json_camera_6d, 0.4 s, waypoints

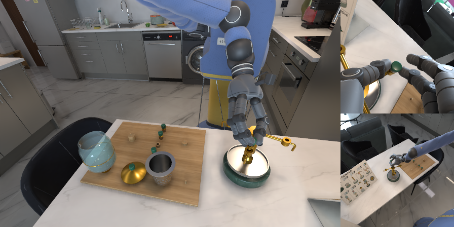R 222 65 457, 5 98 -22, -89 -6 -45, 21, tips 0 -23 177, 15 27 178, -15 13 180. Base. Camera 1343, -7 -80 -59
{"arm": {"position": [0.222, 0.065, 0.457], "rotation": [0.447, -0.214, -0.869, -0.893, -0.057, -0.446], "gripper": 0.021, "thumb": [0.000, -0.023, 0.177], "index": [0.015, 0.027, 0.178], "middle": [-0.015, 0.013, 0.180]}, "base": [0.000, 0.000, 0.000]}

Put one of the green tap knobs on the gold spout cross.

{"arm": {"position": [0.222, 0.051, 0.429], "rotation": [0.452, -0.218, -0.865, -0.891, -0.066, -0.449], "gripper": 0.004, "thumb": [0.000, -0.009, 0.175], "index": [0.015, 0.027, 0.178], "middle": [-0.015, 0.006, 0.177]}, "base": [0.000, 0.000, 0.000]}
